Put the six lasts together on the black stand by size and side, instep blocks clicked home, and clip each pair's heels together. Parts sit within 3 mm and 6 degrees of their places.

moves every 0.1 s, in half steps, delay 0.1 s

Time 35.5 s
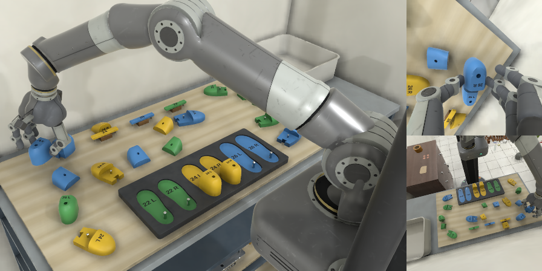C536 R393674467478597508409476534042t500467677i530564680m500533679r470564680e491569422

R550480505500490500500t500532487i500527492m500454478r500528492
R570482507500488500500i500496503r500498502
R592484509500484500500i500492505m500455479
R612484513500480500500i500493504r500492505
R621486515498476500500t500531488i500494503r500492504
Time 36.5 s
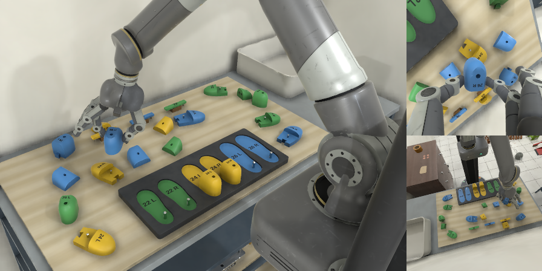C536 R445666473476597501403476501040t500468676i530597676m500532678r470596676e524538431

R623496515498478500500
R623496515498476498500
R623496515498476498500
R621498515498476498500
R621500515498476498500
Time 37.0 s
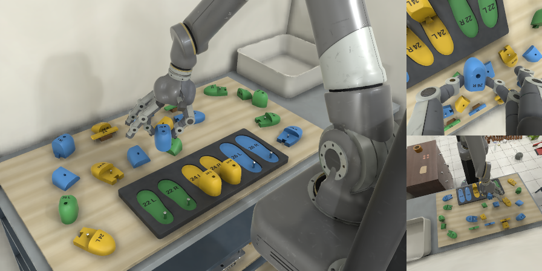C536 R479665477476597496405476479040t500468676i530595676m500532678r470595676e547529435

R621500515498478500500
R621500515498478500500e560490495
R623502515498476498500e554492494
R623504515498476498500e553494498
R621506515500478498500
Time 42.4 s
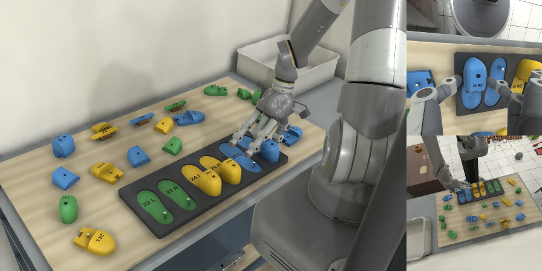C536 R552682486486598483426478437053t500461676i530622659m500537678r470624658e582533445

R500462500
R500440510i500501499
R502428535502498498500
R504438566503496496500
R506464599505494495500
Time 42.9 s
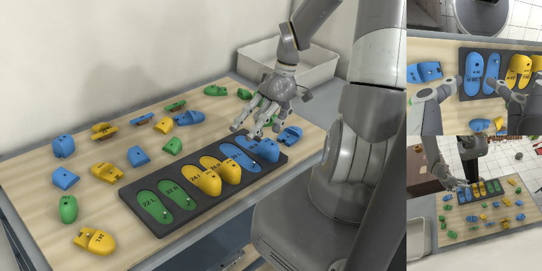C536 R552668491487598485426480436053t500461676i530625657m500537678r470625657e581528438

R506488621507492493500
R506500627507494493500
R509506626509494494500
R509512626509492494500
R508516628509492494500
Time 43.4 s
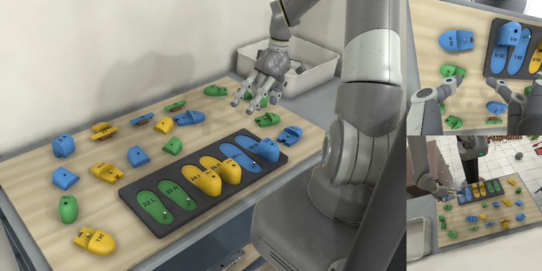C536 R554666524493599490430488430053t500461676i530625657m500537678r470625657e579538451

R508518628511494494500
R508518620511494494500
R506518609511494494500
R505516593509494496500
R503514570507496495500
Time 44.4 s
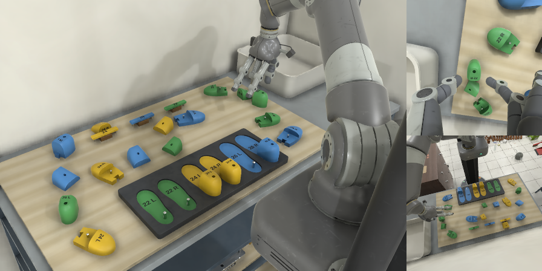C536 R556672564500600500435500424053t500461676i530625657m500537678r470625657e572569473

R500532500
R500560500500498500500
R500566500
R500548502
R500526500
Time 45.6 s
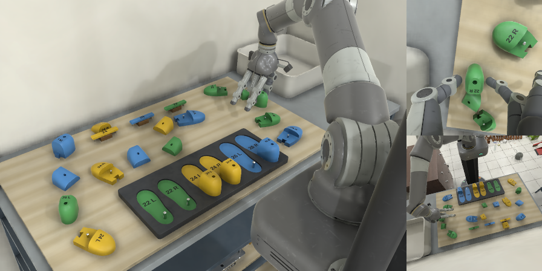C536 R556685564500600500435500424052t500461676i530625657m500536678r470625657e572575476

Rt500512500m500488500
Rt500503499i500498501m500493498r500499501
Rt500513495i500495504m500477491r500493506
Rt500523490i500493506m500462482
Rt500527489i500492506m500460481r500493506
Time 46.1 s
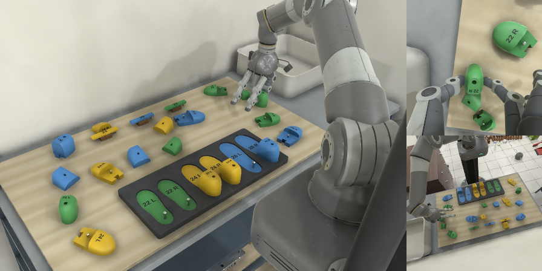C536 R556685564500600500435500424036t500469676i530622659m500528678r470622660e572575476

R500496498t500529488i500492506m500458480r500492506
R500474498i500492506r500492506
R499450496t500528489i500492505r500492506
R487434473i500492505r500492505
R473432448500502500500i500492505r500492505
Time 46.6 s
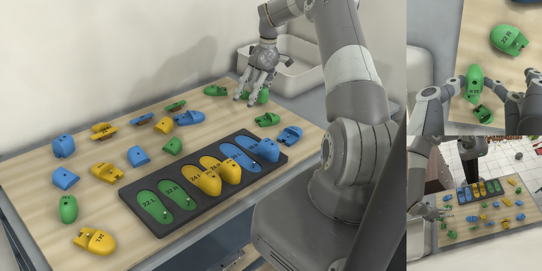C536 R556678563500600500435500424034t500470675i530610668m500528678r470611668e572572475

R462438423500504500500i500492505r500493504
R455450406i500492505r500493504
R450462397498504500500i500492504
R449468395498504500500
R447474394498504500500i500496502r500497501
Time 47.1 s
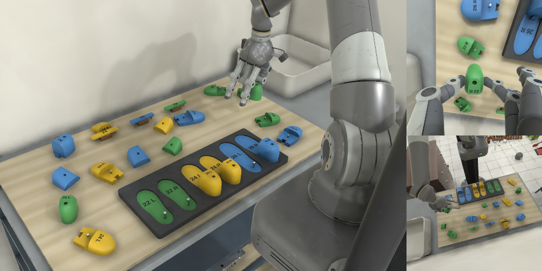C536 R544664540500600501433501426034t500470675i530598675m500528678r470601674e571547460

R447478394498504500500
R447484394498504500500i500498501r500497501
R447486394498504500500r500496501
R447488392498504502500
R447490392498504502500
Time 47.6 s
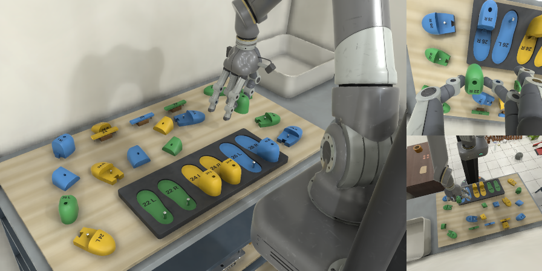C536 R530659511500600501430501428034t500470675i530595676m500528678r470595676e566531442

R449494393498504500500
R447498394498504500500
R445500392
R447500392498502500500
R449504395498504500500
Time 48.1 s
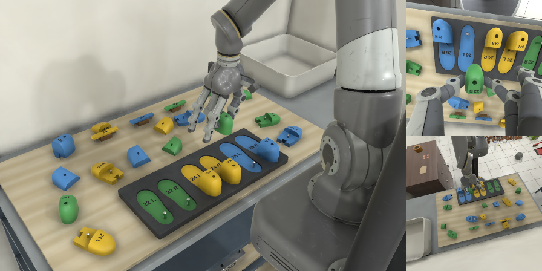C536 R516658481500600501428501431034t500470675i530595676m500528678r470594676e561521425

R447508394498504502500
R449512395498504502500
R449516395498504500500
R449522395498504500500
R450530399
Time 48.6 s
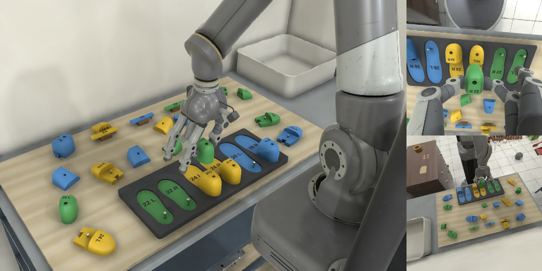C536 R502662451500600500425501434034t500470675i530595676m500528678r470594676e555518414

R459536415498502502500
R470542435
R479542459500502502500
R488538477
R496522491
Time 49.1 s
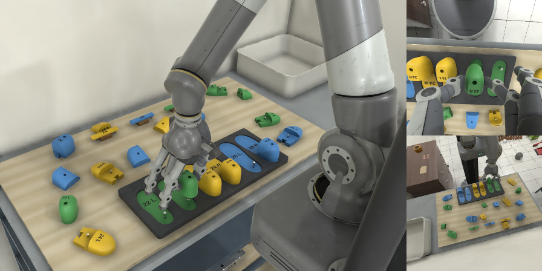C536 R493672433500600500423500436034t500470675i530595676m500528678r470594676e545520415

hold
hold
hold
R500500500
R500502500498500500500
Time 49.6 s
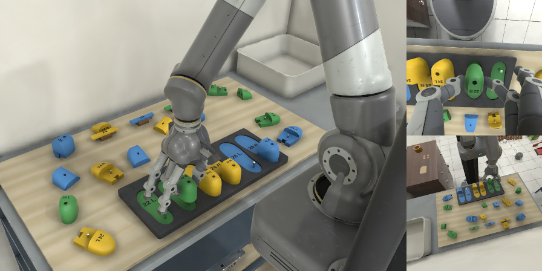C536 R493674432500600500423500436034t500470675i530595676m500528678r470594676e543521416

R500506500
R498508500498498500500
R500510500
R500510500
R500508500
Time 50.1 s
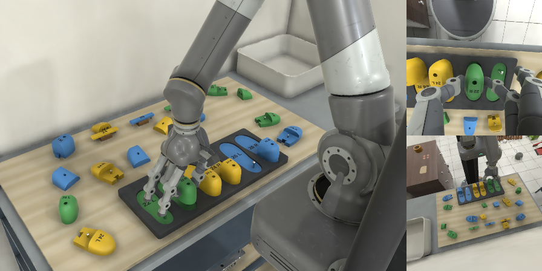C536 R493677432500600499424499435034t500470675i530595676m500528678r470594676e542523418

R500508500
R500510500
R502510500
R502508500
R500508500
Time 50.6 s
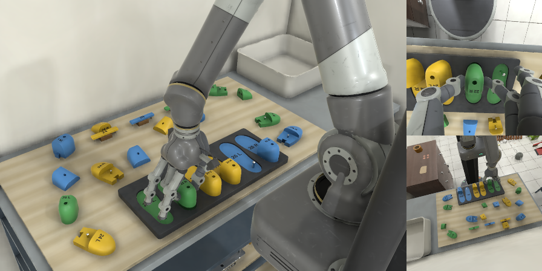C536 R493679432500600499424499435034t500470675i530595676m500528678r470594676e540524420

R500508500
R500510500
R500510500
R500506500
R500502500
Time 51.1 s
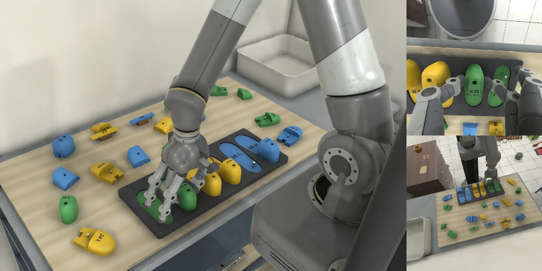C536 R493682432500600499424499435034t500470675i530595676m500528678r470594676e538525421

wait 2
Rt500514496m500477492
Rt500501500m500499500
Rt500498500m500501500
Rt500497500m500502500
Rt500497500m500502500
Ri500502499m500503500r500502499
Rt500498500
Rt500499500i500511494r500511495
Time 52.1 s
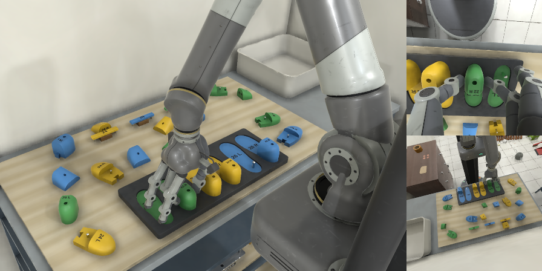C536 R493682432500600499424499435042t500466676i530595676m500531678r470594676e537525421

Ri500518489r500516492
Ri500520488r500521488
Rt500499500i500518488r500518488
Ri500512491r500513490
Ri500508494r500508493
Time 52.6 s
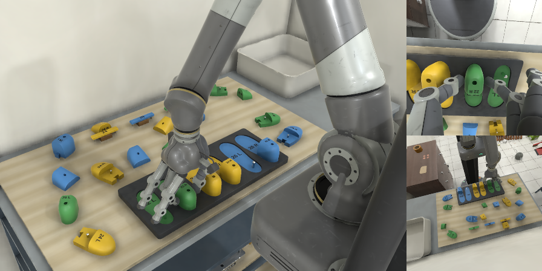C536 R493682432500600499424499435044t500465676i530616664m500533678r470616664e537525421

R500490500
R500470500
R502452500i500501499r500502499
R500442500
R500454500
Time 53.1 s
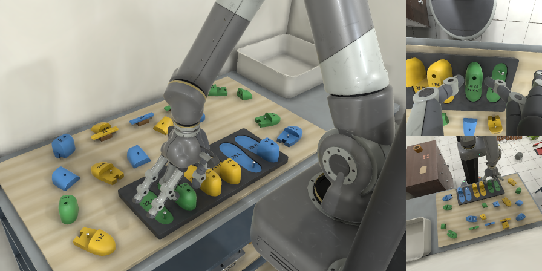C536 R493676432500600499424499435045t500465676i530624657m500533678r470624657e542522418

R500478500
hold
hold
hold
Rt500493500i500488509m500508500r500489509
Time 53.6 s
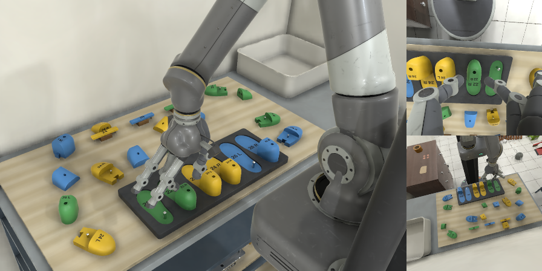C536 R493670432500600499424499435045t500465676i530625657m500533678r470625657e546520414

Ri500485511r500485512
Ri500485511r500485511
Ri500484510r500484510
Rt500498500i500484509m500501500r500484509
Ri500483509r500484509
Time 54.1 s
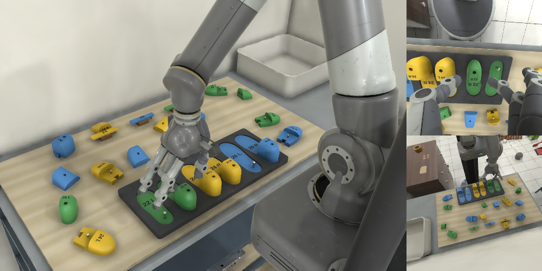C536 R493670432500600499424499435059t500458676i530605671m500541678r470606671e546520414

Ri500483508r500483508
Ri500483507r500485506
hold
Ri500491502r500492502
Ri500494501r500493501
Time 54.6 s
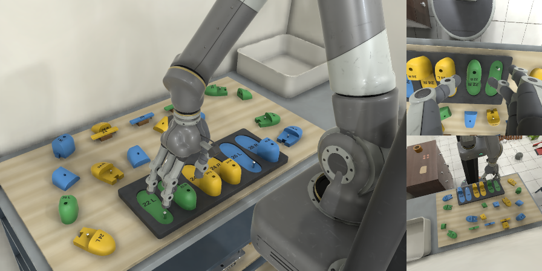C536 R493670432500600499424499435060t500458676i530582681m500541678r470584681e546520414

Ri500495501r500494501
R496500501500502500500i500494501r500493501
R475500514500510502500r500493501
R450500529500518502500i500495500r500494501
R422500546497528504500i500496500r500494500
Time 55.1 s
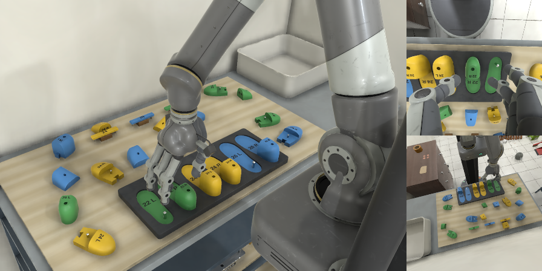C536 R489670434499600499421498439060t500457676i530574683m500541678r470574682e545520415

R402500555497536506500i500496500r500495500
R395500561497540506500i500495500r500495500
R393502561499540506500r500495500
R392502563501540506500i500495499r500495499
R392500563501540506500i500496499r500495499
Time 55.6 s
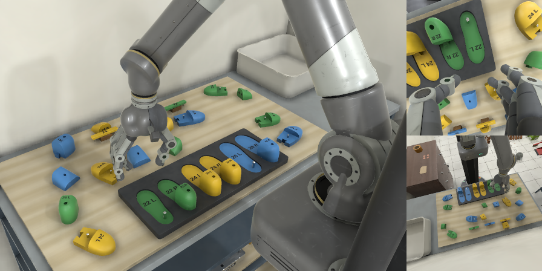C536 R462670450495600497405494470060t500457676i530567683m500541678r470566682e532530425

R393500561500540508500i500495499r500495499
R391500561500540508500i500495499r500494499
R393500561501538506500i500494499r500494499
R393500561503538507500i500494499r500494499
R391500561502540509500i500494499r500494499
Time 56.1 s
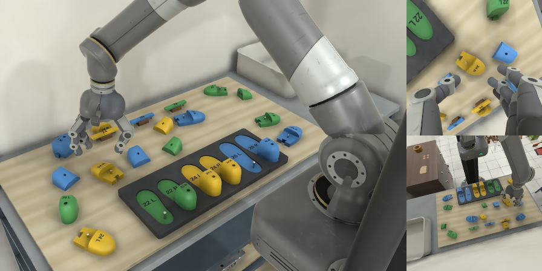C536 R432670466490599500401490508060t500457676i530558681m500541678r470557681e515545431

R393500559502540509500i500494499r500495498
R402500557503536507500i500495498r500495498
R413500551505532505500i500495498r500496498
R429500541505526505500i500496498
R443500532503520505500i500498499
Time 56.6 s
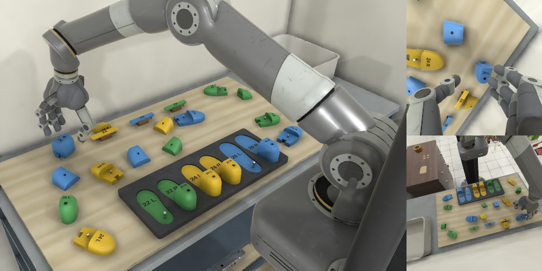C536 R405670481486599506410485540060t500457676i530550679m500541678r470549678e498567433

R466500520501512504500
R486500510
hold
hold
R500530500502500500500
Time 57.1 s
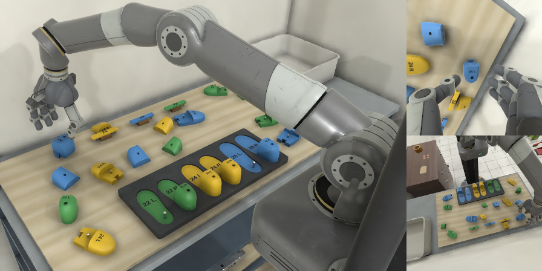C536 R399670484485599508413483547060t500457676i530549678m500541678r470549678e493577433

R500560498
R500564498
R500546500
R502524500
R500508500
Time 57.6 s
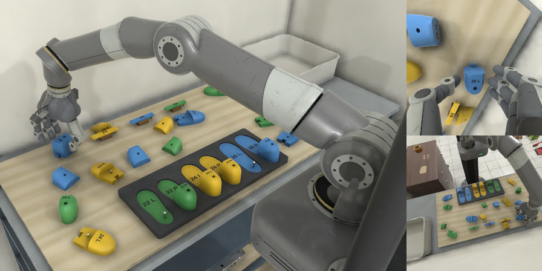C536 R399683484485599508413483547060t500457676i530549678m500541678r470549678e491582434

hold
hold
Rt500510500m500490500
hold
Rm500489500
Rm500490500
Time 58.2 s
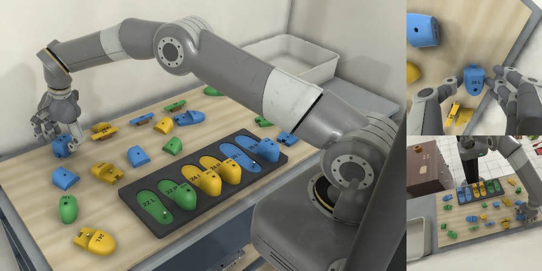C536 R399683484485598508413483547045t500464676i530549678m500533678r470549678e491583434

Rt500503500m500490500
Rt500505500m500490500
Rt500508500m500488499
Rt500510499m500486497
Rt500513497m500484495
Rt500514496
hold
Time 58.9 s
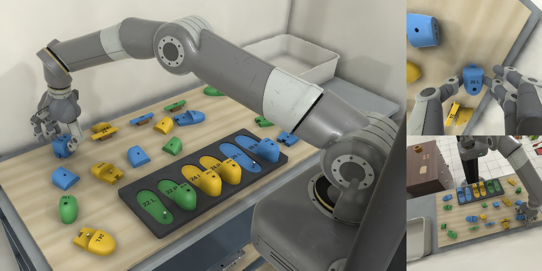C536 R399683484485598509413483547040t500466677i530549678m500529680r470549678e491583434

hold
R500488500
R502474500
R506460499
R515454497
R532460494
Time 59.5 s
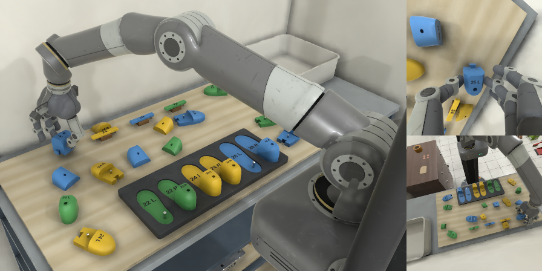C536 R400678484485598509413483547040t500466676i530549678m500530680r470549678e492579433

R547472489
R551484487
R543494490
R523500494
hold
